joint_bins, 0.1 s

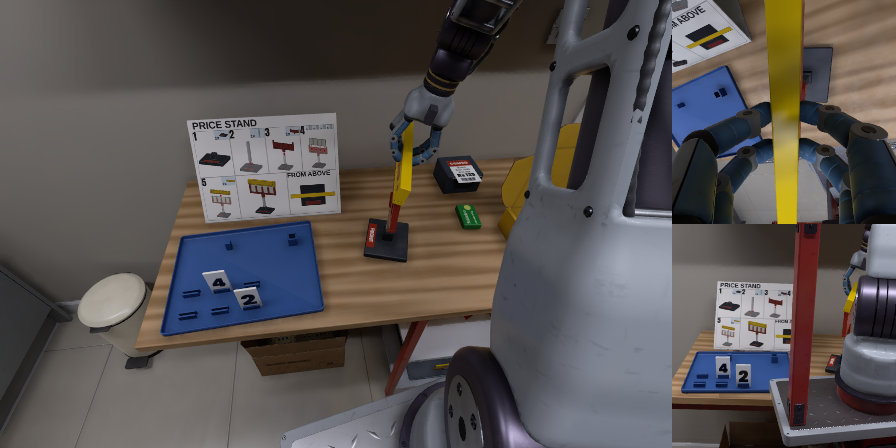R joints 22 26 107 18 46 83, 723 -146 1110, 12 19 -97, -44 -87 -22, 15, tips 18 -14 146, 18 17 146, -18 17 146, -18 -14 146. Torso joints 534. Base. Head -17 47. Camera 213 167 1505, 65 -19 -73, -29 -96 0

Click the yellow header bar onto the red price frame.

121 128 127 111 129 146 1 128 128 128 128 128 128 128 128 128 128 128 128 128 128 128 128 128 128
